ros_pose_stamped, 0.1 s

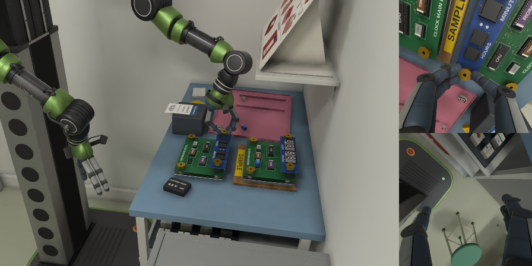R 147 -205 783, 26 -13 -96, 70 -65 28, 126, tips 0 -75 146, 12 74 147, -12 74 147. L 521 22 875, 16 4 -99, -95 -26 -16, 16, tips 0 17 145, 12 -16 146, -12 -16 146. Base. Camera 600 -1062 1503, -13 85 -51, 99 15 2
right_pose: {position: {x: 0.1470, y: -0.2054, z: 0.7826}, orientation: {x: 0.904, y: 0.401, z: 0.092, w: 0.113}}
right_gripper: {position: 0.1261}
right_thumb: {thumb_x: 0.0000, thumb_y: -0.0749, thumb_z: 0.1456}
right_index: {index_x: 0.0115, index_y: 0.0737, index_z: 0.1467}
right_middle: {middle_x: -0.0115, middle_y: 0.0737, middle_z: 0.1467}
left_pose: {position: {x: 0.5211, y: 0.0218, z: 0.8750}, orientation: {x: -0.793, y: 0.603, z: -0.052, w: 0.062}}
left_gripper: {position: 0.0161}
left_thumb: {thumb_x: 0.0000, thumb_y: 0.0175, thumb_z: 0.1453}
left_index: {index_x: 0.0115, index_y: -0.0155, index_z: 0.1462}
left_middle: {middle_x: -0.0115, middle_y: -0.0159, middle_z: 0.1459}
base: {forward: 0.0000, left: 0.0000, turn_left: 0.000}

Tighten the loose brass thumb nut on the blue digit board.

right_index: {index_x: 0.0115, index_y: 0.0736, index_z: 0.1467}
right_middle: {middle_x: -0.0115, middle_y: 0.0736, middle_z: 0.1467}
left_pose: {position: {x: 0.5206, y: 0.0236, z: 0.8753}, orientation: {x: -0.579, y: 0.812, z: -0.063, w: 0.044}}
left_gripper: {position: 0.0004}
left_thumb: {thumb_x: 0.0000, thumb_y: 0.0069, thumb_z: 0.1409}
left_index: {index_x: 0.0115, index_y: -0.0093, index_z: 0.1441}
left_middle: {middle_x: -0.0115, middle_y: -0.0088, middle_z: 0.1442}
